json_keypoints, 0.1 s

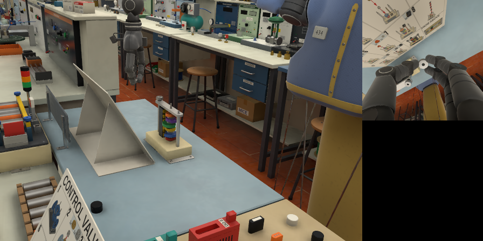R 721 -397 227, 0 0 -100, -62 -79 0, 13, tips 0 -20 176, 15 16 178, -15 16 177. Base. Camera 1208 801 567, -47 -80 -37, -87 49 3
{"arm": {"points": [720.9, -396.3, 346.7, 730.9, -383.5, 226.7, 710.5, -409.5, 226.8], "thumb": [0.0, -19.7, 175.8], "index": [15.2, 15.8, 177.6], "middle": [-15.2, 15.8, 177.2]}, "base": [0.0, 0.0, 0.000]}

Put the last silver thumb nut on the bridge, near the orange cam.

{"arm": {"points": [713.4, -350.2, 355.2, 715.8, -341.0, 235.1, 708.4, -359.6, 235.2], "thumb": [0.0, -9.9, 172.3], "index": [15.2, 7.0, 174.5], "middle": [-15.2, 9.1, 174.4]}}
